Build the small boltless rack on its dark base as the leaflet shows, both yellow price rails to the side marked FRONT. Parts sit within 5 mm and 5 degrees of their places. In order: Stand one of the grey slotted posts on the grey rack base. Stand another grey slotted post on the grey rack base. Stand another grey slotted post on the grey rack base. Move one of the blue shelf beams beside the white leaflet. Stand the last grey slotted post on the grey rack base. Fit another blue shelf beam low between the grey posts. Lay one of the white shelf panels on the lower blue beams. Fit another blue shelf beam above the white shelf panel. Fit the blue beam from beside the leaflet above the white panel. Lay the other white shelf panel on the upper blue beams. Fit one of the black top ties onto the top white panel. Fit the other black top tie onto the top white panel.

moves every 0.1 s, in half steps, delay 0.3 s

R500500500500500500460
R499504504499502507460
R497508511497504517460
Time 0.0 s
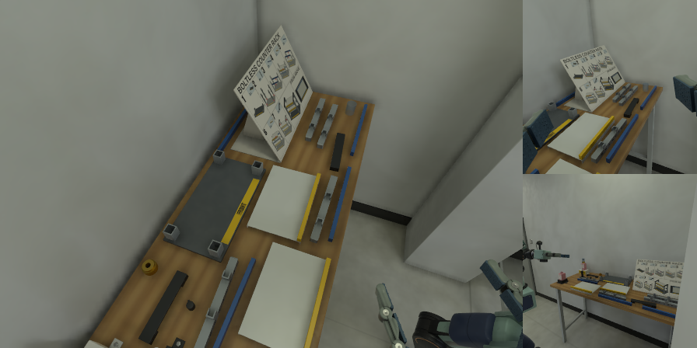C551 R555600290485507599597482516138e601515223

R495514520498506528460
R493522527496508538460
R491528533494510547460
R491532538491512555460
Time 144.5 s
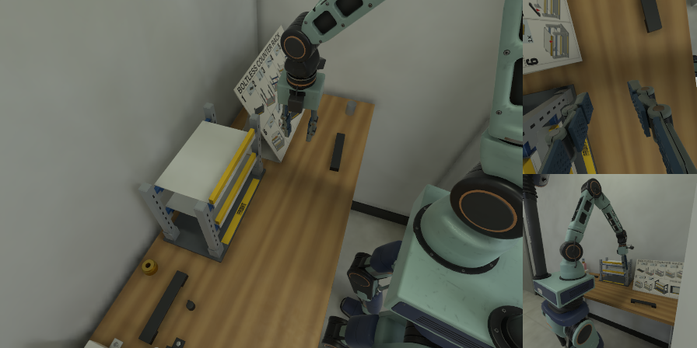C551 R522634403504599510595500468048e566506350

R569554550483498506500
R570554551486498506500
R567550548492498503500
R567546548496498501500
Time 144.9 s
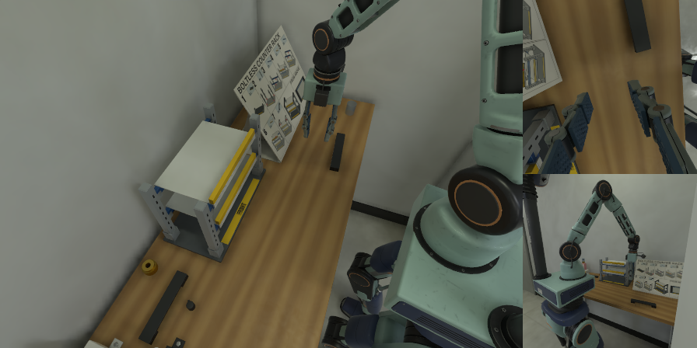C551 R537646414498600495596500470048e572514367

R559538543
R547528535500500500500
R534518525
R524512518
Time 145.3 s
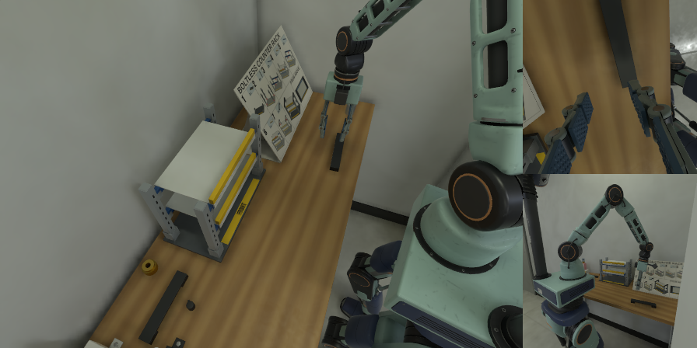C551 R552656425496599488596500472048e578522379

R514506511
hold
R501500501
R500500500
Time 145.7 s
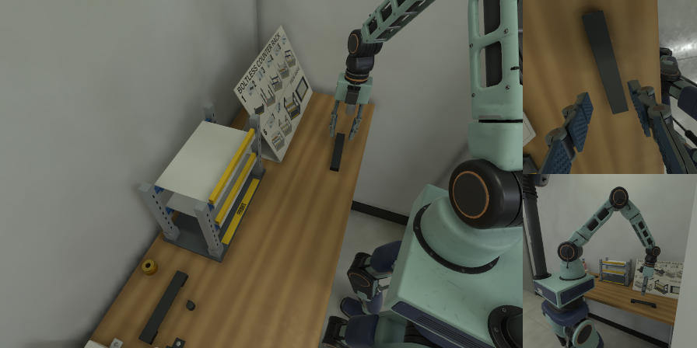C551 R559660430496599488596500472048e581525383

hold
hold
R499518499
R500538497
R500554497
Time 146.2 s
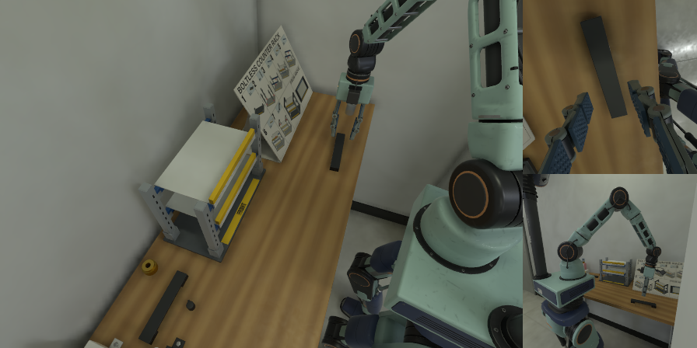C551 R559660430496599488596500472048e581525383

R499558496
R499552496
R500544497
R499534499
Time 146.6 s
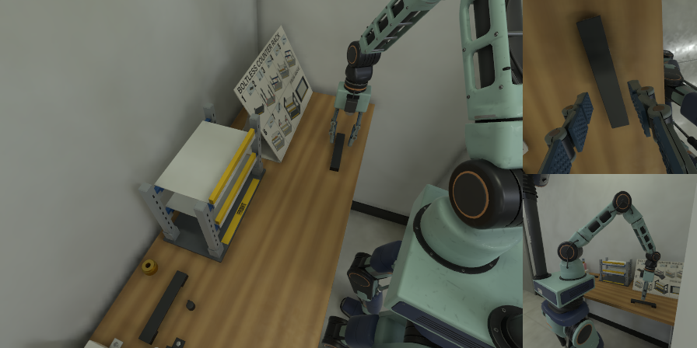C551 R559671429496599488596500472048e580531388

R499524499
R500516500
R501512499
hold
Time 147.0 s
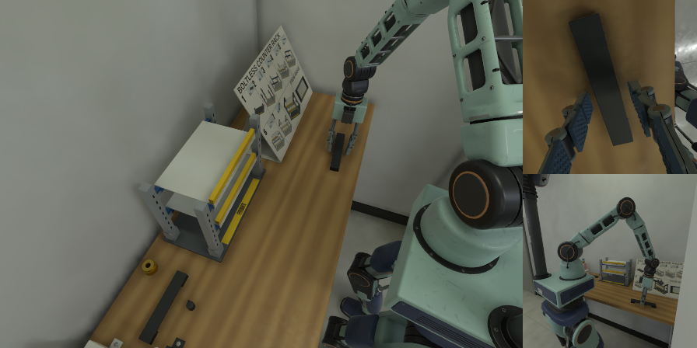C551 R559679429496599488596500472048e579536392

hold
R501500501500500500460
R501500501500500500460
R500500500500500500460
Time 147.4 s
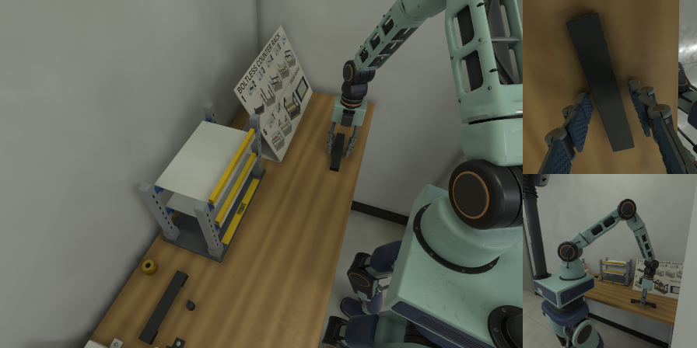C551 R559680429496599488596500472048e579537392

R500500500500500500461
hold
R500500500
hold
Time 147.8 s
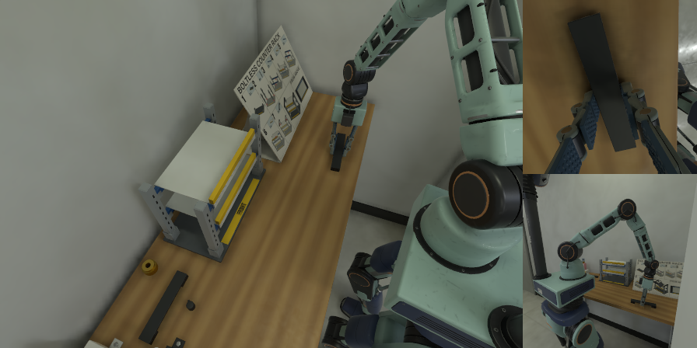C551 R559680429496599488596500472029e579537392

hold
R500478500
R499452499500502500500
R497432497500506500500
R494420497500510500500
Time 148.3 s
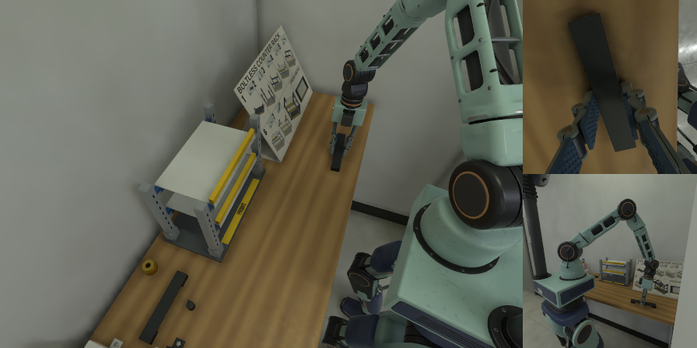C551 R559679429496599488596500472028e579536392

R482412496501520499500
R469408492500528497500
R453410488500536497500
R445418488501538499500e468460444
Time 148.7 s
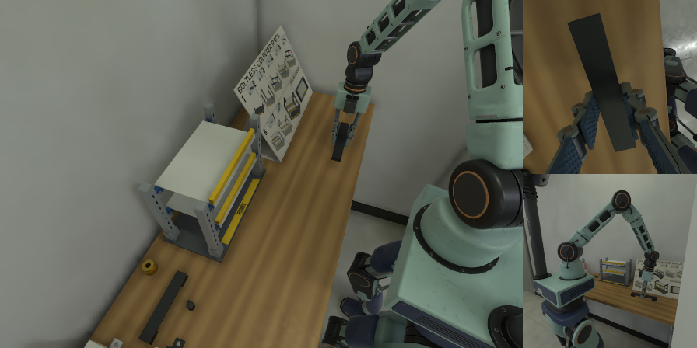C551 R557662428496599490593500463028e580525382

R438422490501542499500
R429424490501546499500
R425430488500548500500
R423436487500548500500
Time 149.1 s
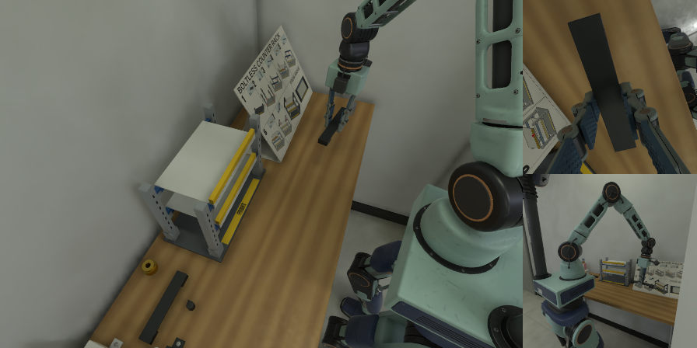C551 R544641425494600493576500435028e574515370

R418440487500550500500
R414442489500550500500
R414448491501550501500
R412452490501550501500
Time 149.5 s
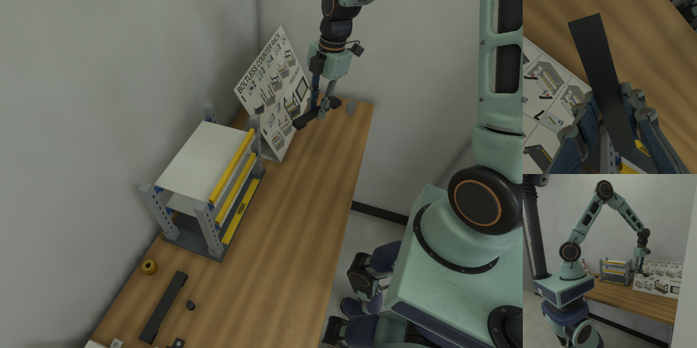C551 R529628423493600496551500414028e568511360

R408458489500550503500
R405462489500548503500
R402468489500546503500
R404474487500544503500
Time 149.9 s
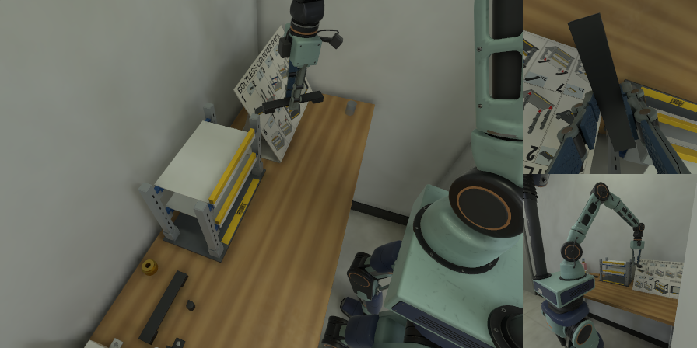C551 R509618420491600499516501401028e561510355

R405484486500540503500
R408490483500536506500
R422500483501528504500
R436504483500522503500
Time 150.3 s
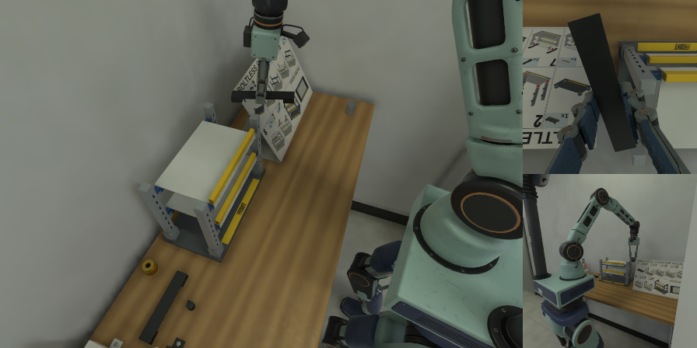C551 R488612417490599502482501402028e552513354

R453508485500514503500
R472508489500508503500
R486504492500504503500
R493502496
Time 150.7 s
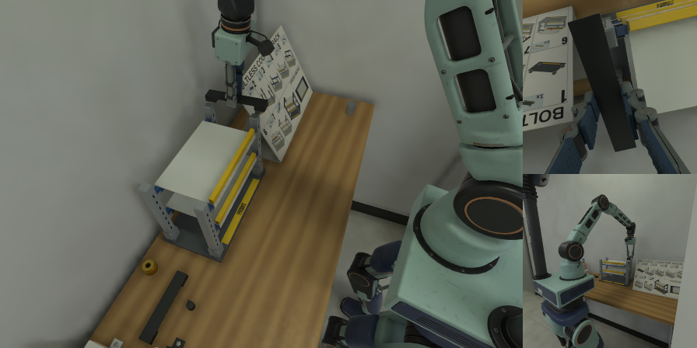C551 R474613414489599504466500406028e544517353

R497502500500502500500
R500500500
hold
hold
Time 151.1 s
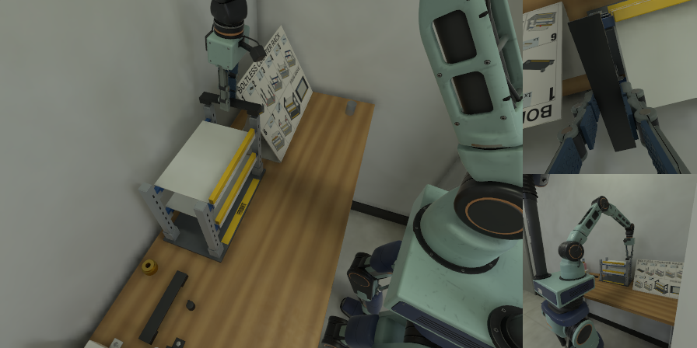C551 R472613412488599505464500407028e543518353

R500502500
R500508500
R500512500
R501512501
R501510501
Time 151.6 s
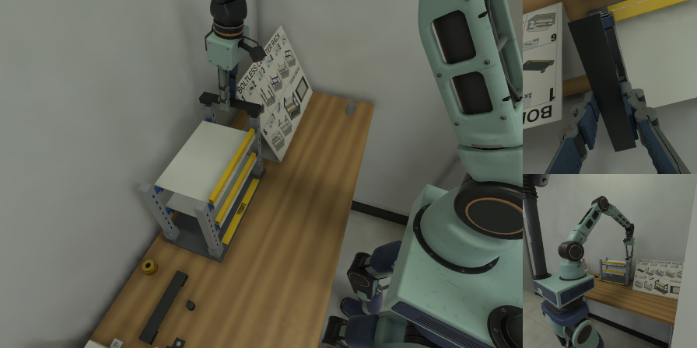C551 R472614412488599505463500407028e543518353

R500512500
R500512500
R500510500
R500508500
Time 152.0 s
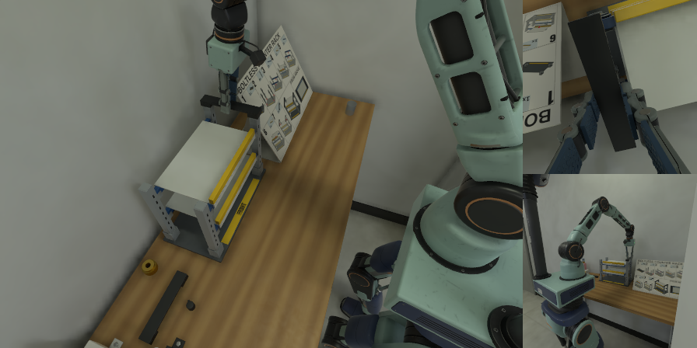C551 R472617413488599505463500407028e542518354

R500508500
R500508500
R500508500
R500508500
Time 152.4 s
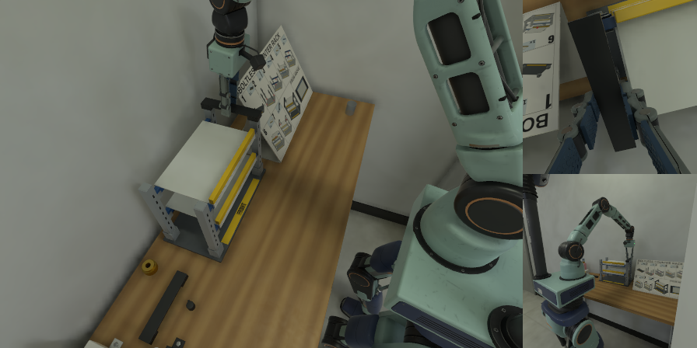C551 R472619413488599505463500407028e542519354

R500508500
hold
R500500500
hold
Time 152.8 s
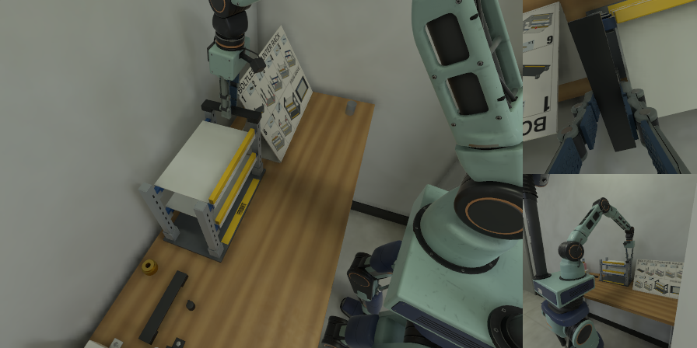C551 R472620413488599505463500407028e541519354

hold
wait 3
R500500500500500500517
hold
hold
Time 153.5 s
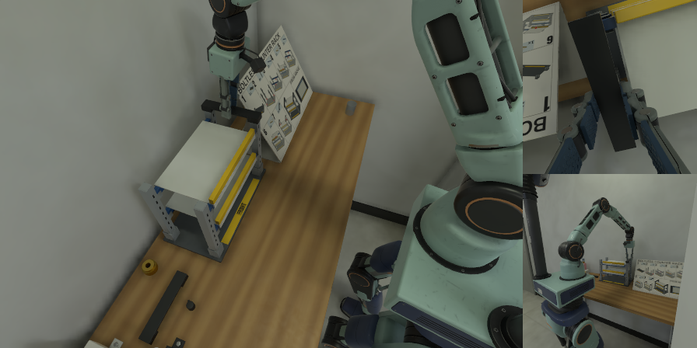C551 R472620413488599505463500407028e542519354

hold
hold
hold
R500478500
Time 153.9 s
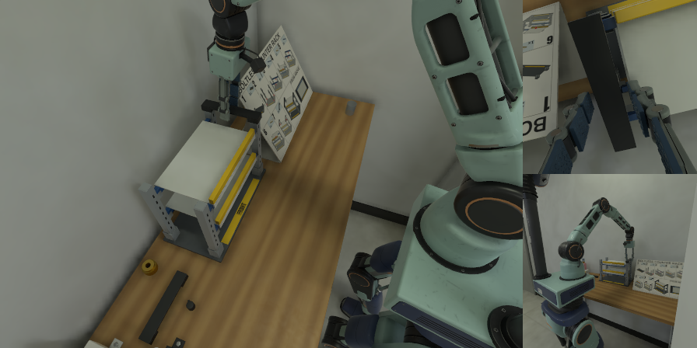C551 R472620413488599505463500407046e542519354

R500456500
R499450496
R494456486500500500503
R488466469
R484472451
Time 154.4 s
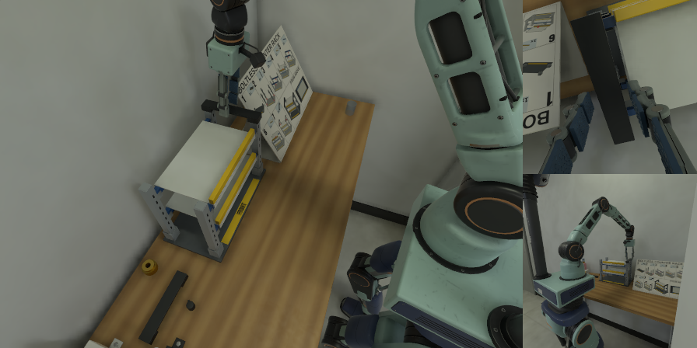C551 R472614413487599505463500407046e543517353

R478482434499496499500
R470488418499490499500
R467498410497480500500
R464502402496472501500
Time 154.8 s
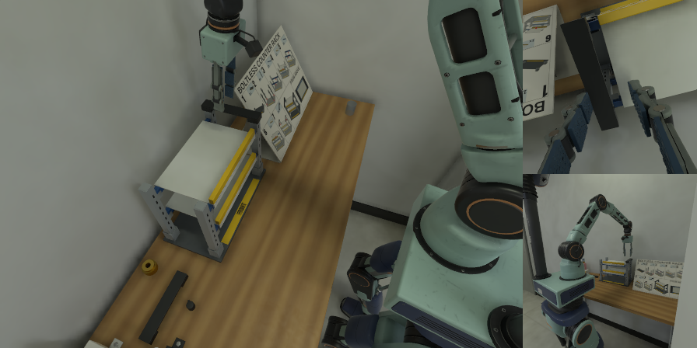C551 R469607404487599505464500407049e545514347

R464510402494466500500
R463516403494464500500
R463522406494460500500
R462524404493458502500
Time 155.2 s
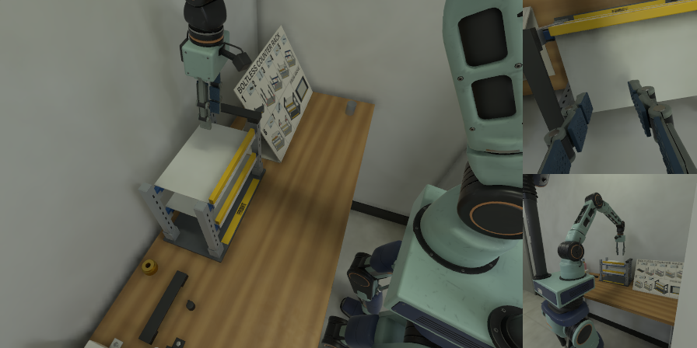C551 R461607381487599500483498401049e544512342

R463528406493456504500
R465532407493454504500
R463536409493454507500
R463538411493454507500
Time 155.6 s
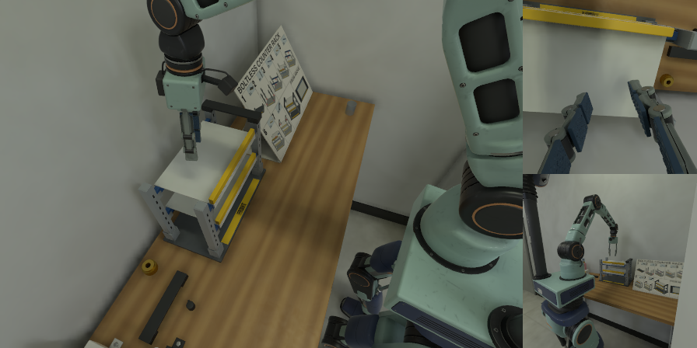C551 R454611363487599493510494401049e541514340

R463542411493452510500
R465544413493454510500
R465548413493454510500
R466550417495456511500
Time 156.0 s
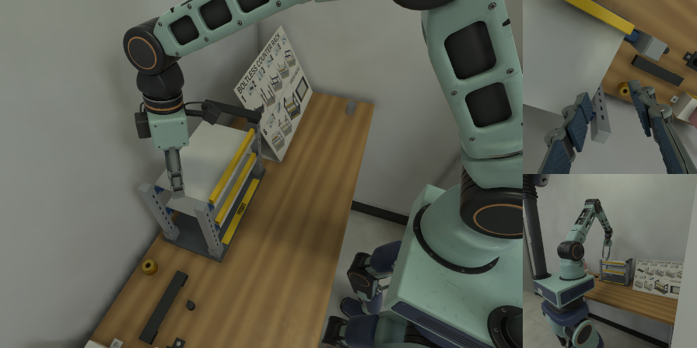C551 R445620341487598483548491413049e534518340

R469556420493458513500
R470558421493460513500
R470564421495464511500
R472568425496466513500
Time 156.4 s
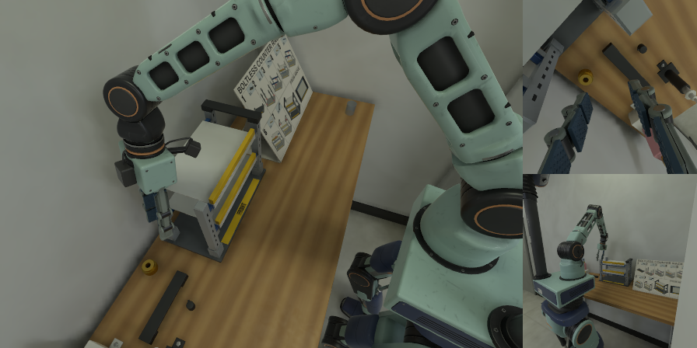C551 R437632323487596474575492434049e526526341

R478572431496470513500
R485572441495474511500
R492566456496484507500
R498558467499494504500
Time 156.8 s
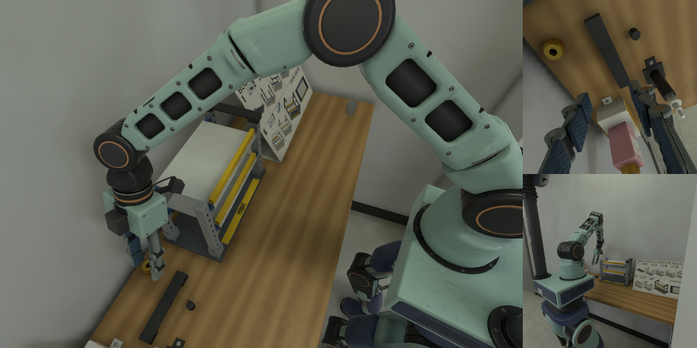C551 R432646306487594467590497457049e516537340

R501544479500498503500
R504530490
R503516497
R503508497
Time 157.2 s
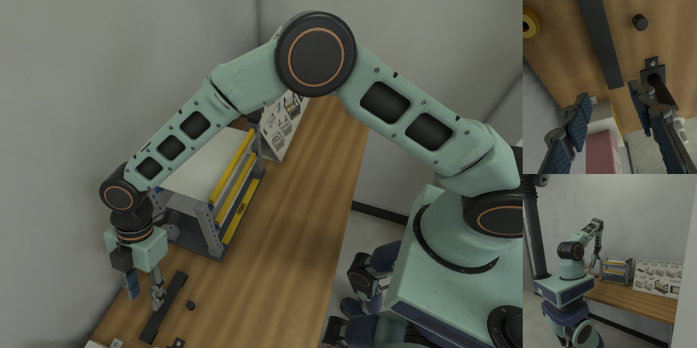C551 R431658299487593465593500464049e511545339

hold
hold
hold
R501524501
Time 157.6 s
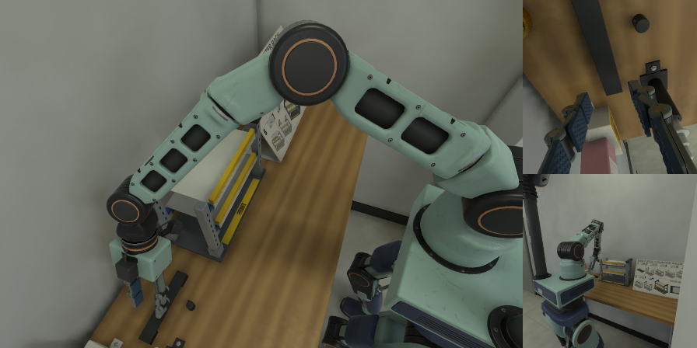C551 R431661298486592465593500464049e510545339

R501548501
R500562500
R500558500
R500550500
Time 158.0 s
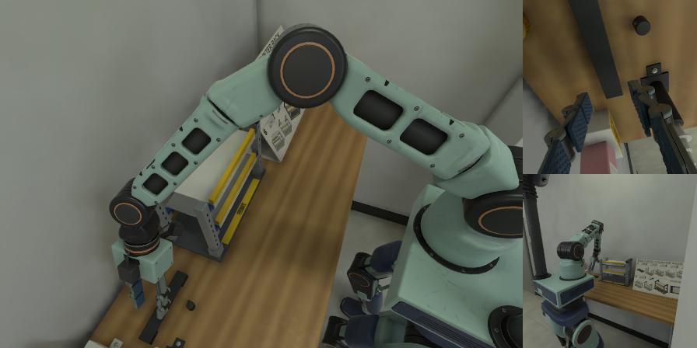C551 R431667298486592465593500464049e509549340

R500538500
R500524500
R500514500
R500506500
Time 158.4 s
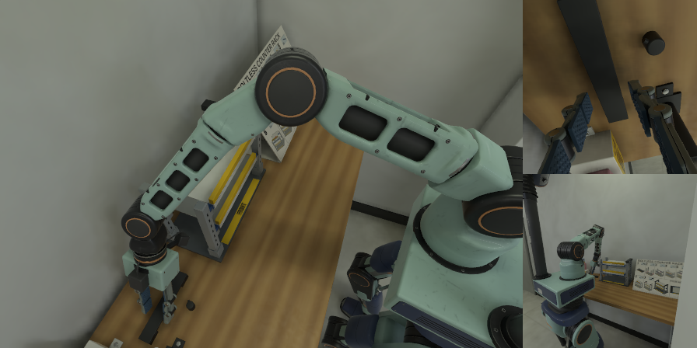C551 R431677298486592464593500464049e506556340

hold
hold
R500500500500500500460
R500500500500500500460
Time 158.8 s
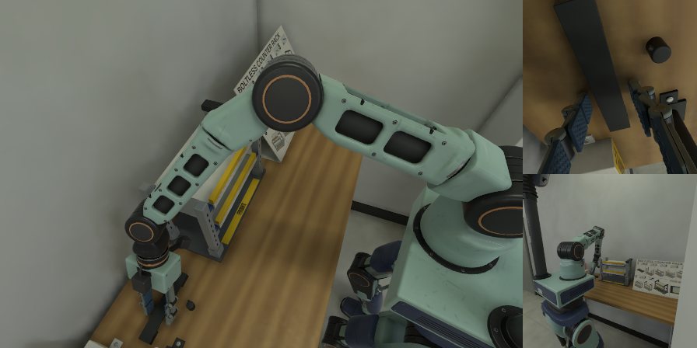C551 R431679298486592464593500464049e505557340

R500500500500500500460
R500500500500500500464
hold
hold
hold
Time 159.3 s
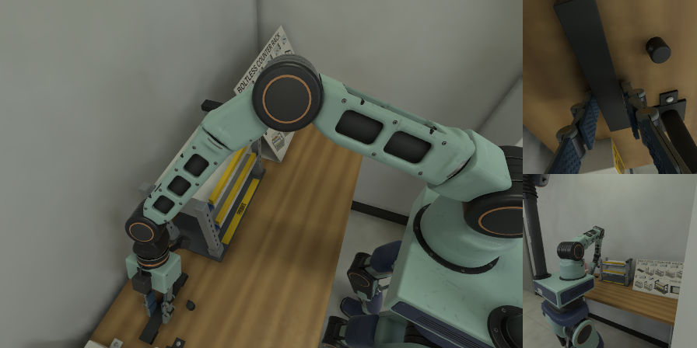C551 R431679298486592465593500464029e505557340

hold
R500478500
R500454500
R499434501
R496426501501504499500
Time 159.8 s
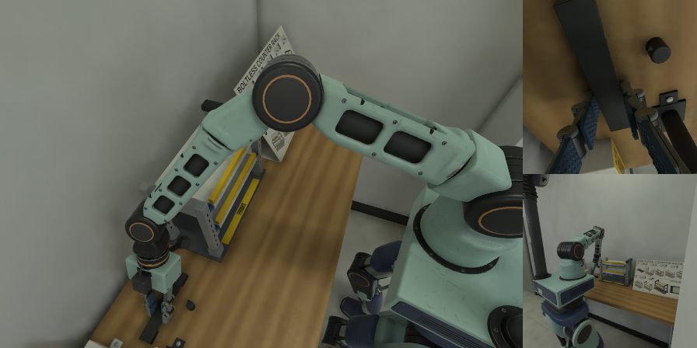C551 R431678298486592464593500464029e506556340

R487416507503518494500
R483412514506534491500e523440459
R485412524507544493500
R489408531507552493500
